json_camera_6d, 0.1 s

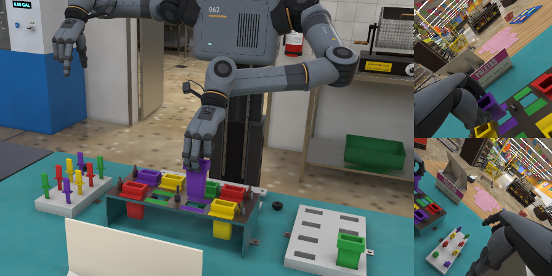R -379 -199 1209, -4 94 35, -24 33 -91, 71, tips 17 -13 122, 29 105 124, 6 44 75, -13 40 67. L -25 57 1012, -4 94 34, 33 -30 89, 27, tips 17 -25 123, 26 -69 125, 6 -69 125, -13 -42 56. Base. Camera 622, 4 -94 -35
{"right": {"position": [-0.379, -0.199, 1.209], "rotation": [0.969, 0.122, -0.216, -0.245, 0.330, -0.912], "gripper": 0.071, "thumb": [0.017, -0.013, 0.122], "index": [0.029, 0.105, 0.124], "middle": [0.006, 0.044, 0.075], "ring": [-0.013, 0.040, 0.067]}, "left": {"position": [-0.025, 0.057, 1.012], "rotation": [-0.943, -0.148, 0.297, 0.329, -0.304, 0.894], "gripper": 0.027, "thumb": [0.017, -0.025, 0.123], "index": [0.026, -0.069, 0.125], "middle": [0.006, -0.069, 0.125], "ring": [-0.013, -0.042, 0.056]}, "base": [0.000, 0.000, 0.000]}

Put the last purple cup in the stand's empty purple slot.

{"right": {"position": [-0.379, -0.199, 1.209], "rotation": [0.969, 0.123, -0.216, -0.245, 0.330, -0.912], "gripper": 0.071, "thumb": [0.017, -0.013, 0.122], "index": [0.029, 0.105, 0.123], "middle": [0.006, 0.044, 0.076], "ring": [-0.013, 0.040, 0.066]}, "left": {"position": [-0.025, 0.063, 1.014], "rotation": [-0.943, -0.150, 0.296, 0.329, -0.296, 0.897], "gripper": 0.012, "thumb": [0.018, -0.041, 0.119], "index": [0.025, -0.062, 0.123], "middle": [0.006, -0.061, 0.122], "ring": [-0.013, -0.042, 0.057]}, "base": [0.000, 0.000, 0.000]}
